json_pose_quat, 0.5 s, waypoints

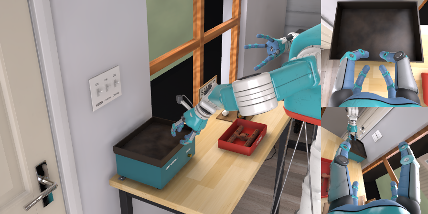R 341 -11 349, 34 94 -7, 94 -33 9, 126, tips 0 -73 123, 72 0 123, 0 72 123, -72 0 123. L 356 473 165, 58 15 -80, 71 -57 41, 37, tips 0 25 123, 26 0 123, 0 -26 123, -25 0 123. Base. Camera -396 1367 824, 62 -66 -42, -74 -67 -4
{"right": {"position": [0.341, -0.011, 0.349], "rotation": [0.366, -0.579, -0.447, -0.576], "gripper": 0.126, "thumb": [0.000, -0.073, 0.123], "index": [0.072, 0.000, 0.123], "middle": [0.000, 0.072, 0.123], "ring": [-0.072, 0.000, 0.123]}, "left": {"position": [0.356, 0.473, 0.165], "rotation": [0.076, 0.831, 0.457, 0.307], "gripper": 0.037, "thumb": [0.000, 0.025, 0.123], "index": [0.026, 0.000, 0.123], "middle": [0.000, -0.026, 0.123], "ring": [-0.025, 0.000, 0.123]}, "base": [0.000, 0.000, 0.000]}

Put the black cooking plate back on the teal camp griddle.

{"left": {"position": [0.338, 0.469, 0.234], "rotation": [0.102, 0.817, 0.440, 0.358], "gripper": 0.070, "thumb": [0.000, 0.042, 0.123], "index": [0.042, 0.000, 0.123], "middle": [0.000, -0.042, 0.123], "ring": [-0.042, 0.000, 0.123]}}
